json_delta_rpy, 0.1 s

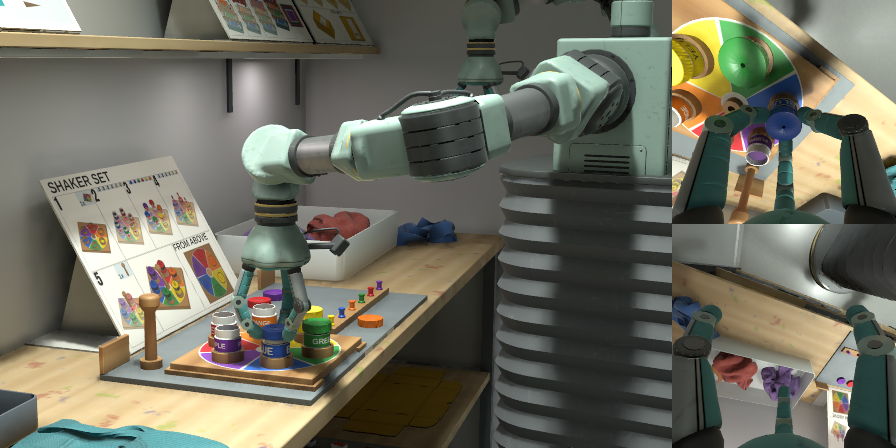R 408 -325 306, 0 0 -100, 0 100 0, 142, tips 0 -82 147, 71 41 147, -71 41 147. L 368 521 78, 0 0 -100, -95 31 0, 35, tips 0 25 146, 21 -14 145, -23 -11 146. Base. Camera -368 1642 447, 49 -86 -16, -87 -50 0

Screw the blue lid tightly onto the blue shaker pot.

{"left": {"position": {"x": -0.3, "y": -0.3, "z": 0.1}, "rotation": {"roll": 0.0, "pitch": -0.1, "yaw": -11.8}, "grip": 0.14}}
